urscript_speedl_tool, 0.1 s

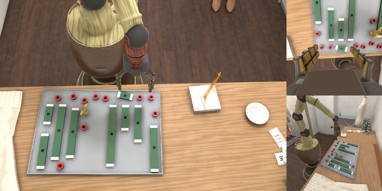R 0 933 481, -1 98 -19, -100 -2 -3, 114. Base. Camera 1080, 3 90 43, 100 -4 0

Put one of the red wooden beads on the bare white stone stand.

speedl(in_tool([-0.055, -0.161, 0.117, -0.02, 0.58, 0.04]), a=5)
rq_move(104)
set_base([0.000, 0.000, 0.00])
